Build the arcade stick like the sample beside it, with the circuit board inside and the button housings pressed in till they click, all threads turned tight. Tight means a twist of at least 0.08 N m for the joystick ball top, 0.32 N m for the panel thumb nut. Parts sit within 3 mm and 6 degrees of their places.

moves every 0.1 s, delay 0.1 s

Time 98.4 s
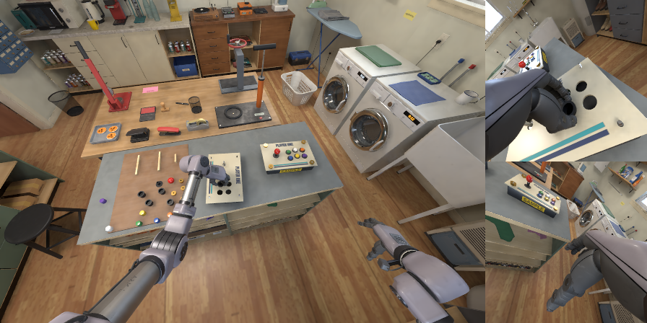C557 R610661267500600500521500598096t515488623i526605624m505606625r484606622l460602603e617601162 L467691339500600500401500489029t515477624i522433625m505433625r488457556l472460551e438637260 E511557

Li500499500
Lt500502500i500498500m500498500
Lt500504500i501493500m500494500r500501502l500501502
Lt500505500i501493500m500494500r500501505l501502505
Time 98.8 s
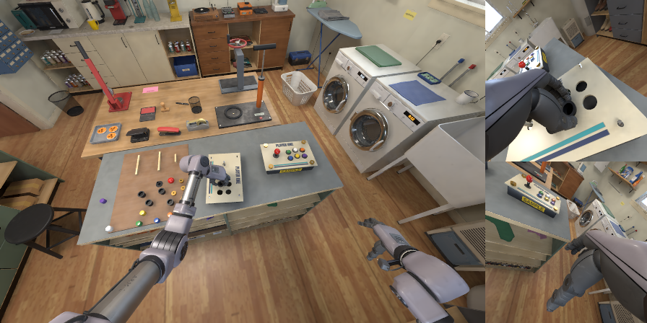C557 R610661267500600500521500598096t515488623i526605624m505606625r484606622l460602603e617601162 L467691339500600500401500489033t515479624i522430626m505430625r488457556l472460551e438637260 E511557

Li501493500m500496500r500501505l501503505
L500498500500499500500t500503500r500501505l500502505
L496490499t500504500m500499500r500501505l500500504
L490482499500498500500t500501500i500501500r500501504l500500503
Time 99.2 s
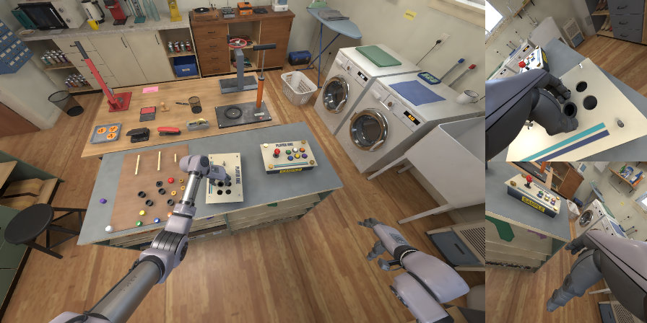C557 R610661267500600500521500598096t515488623i526605624m505606625r484606622l460602603e617600162 L467691339500600500401500488042t515483624i523424625m505426625r488459562l473463557e438637260 E511557

L474483498500496500500t500498500m500499500r500501503
L459490496500493500500l500500501
L449497494499492500500
L447501494499491500500
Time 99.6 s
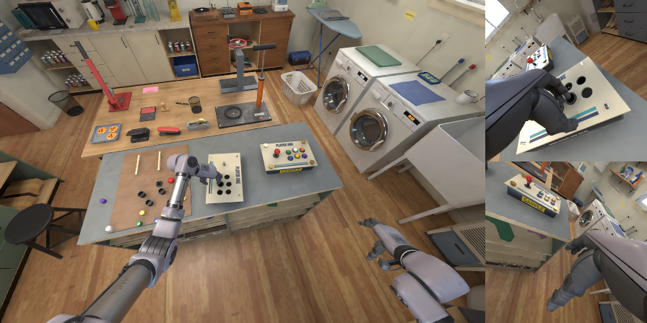C557 R610661267500600500521500598096t515488623i526605624m505606625r484606622l460602603e617600162 L451685338500600500402500480041t515481624i523425625m505425625r489460566l473462559e425639256 E511557

L445502495500491500500
L444502494500491500500
L446502495500491500500
L447502495500491500500
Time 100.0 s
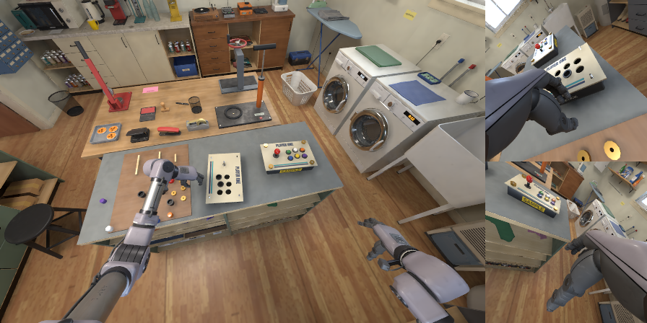C557 R610661267500600500521500598096t515488623i526605624m505606625r484606622l460602603e617600162 L431686336500600500405500469041t515481624i523425625m505425625r489460566l473462559e410639252 E511557

L447502494500491500500
L446502494500491500500
L446502495500491500500
L446502495500491500500
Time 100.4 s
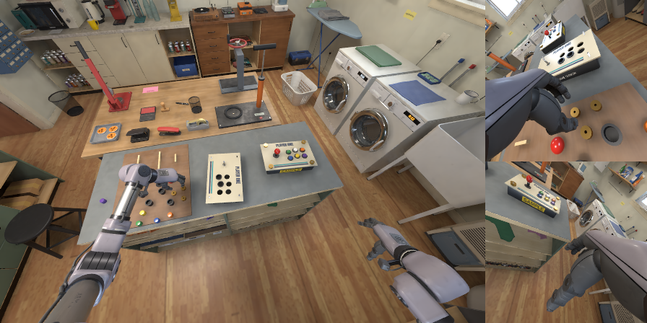C557 R610661267500600500521500598096t515488623i526605624m505606625r484606622l460602603e617600162 L408686334500600500410500456041t515481624i523425625m505425625r489460566l473462559e392633247 E511557

L445502494500491500500
L446502494500491500500
L445502494500491500500
L446502495501491500500
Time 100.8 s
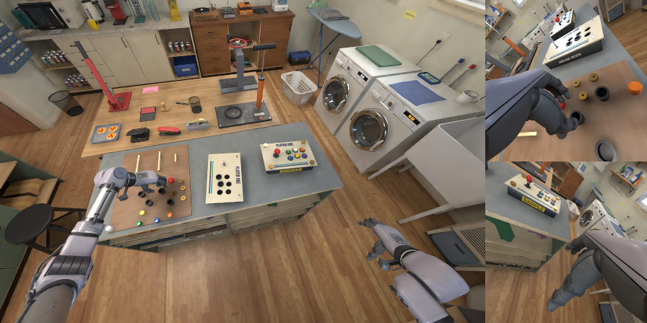C557 R610661267500600500521500598096t515488623i526605624m505606625r484606622l460602603e617600162 L382687332500600499418500443041t515481624i523425625m505425625r489460566l473462559e377622243 E511557

L449502495501491501500
L454504495500492501500
L465507496500494500500
L478509498500496500500
